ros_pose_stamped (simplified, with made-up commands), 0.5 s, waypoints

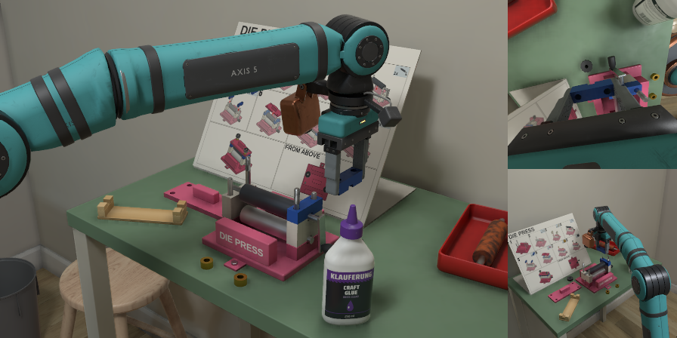R 641 -497 138, 0 0 -100, -97 26 0, 69. Camera -274 -767 578, 82 40 -41, 43 -90 -1
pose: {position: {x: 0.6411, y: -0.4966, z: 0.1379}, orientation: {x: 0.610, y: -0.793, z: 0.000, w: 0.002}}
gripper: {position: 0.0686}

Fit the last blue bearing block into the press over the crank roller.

pose: {position: {x: 0.6286, y: -0.3180, z: 0.1696}, orientation: {x: 0.609, y: -0.793, z: -0.001, w: 0.001}}
gripper: {position: 0.0605}
